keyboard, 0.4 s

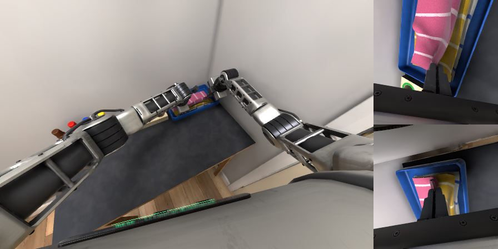R 132 497 554, -22 87 44, 39 49 -78, 2. L -44 498 467, -13 87 48, 38 49 -78, 2. Base. Head -12 55. Camera 1313, 0 82 57, 100 0 0

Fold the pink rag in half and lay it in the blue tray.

R> d5 f7 s9 k1 l1 x2 L> d5 f8 s10 k1 z2
